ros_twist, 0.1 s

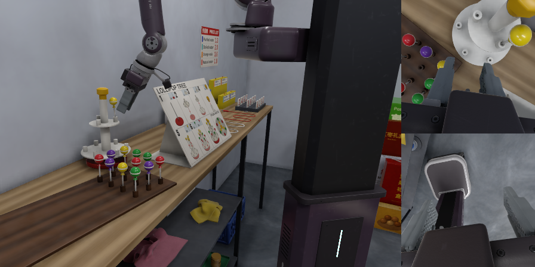R 330 -249 323, 0 0 -100, 0 -100 0, 94. L 198 541 210, 14 44 -89, 95 -30 1, 38. Base. Camera -769 512 401, 93 -22 -28, -22 -98 3

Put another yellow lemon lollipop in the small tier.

right_twist: {linear: {x: 0.000, y: 0.000, z: 0.000}, angular: {x: 0.00, y: 0.00, z: 0.00}}
right_gripper: {position: 0.094}
left_twist: {linear: {x: -0.078, y: -0.021, z: -0.086}, angular: {x: 0.00, y: 0.00, z: -0.70}}
left_gripper: {position: 0.038}
cmd_vel: {linear: {x: 0.000, y: 0.000}, angular: {z: 0.00}}
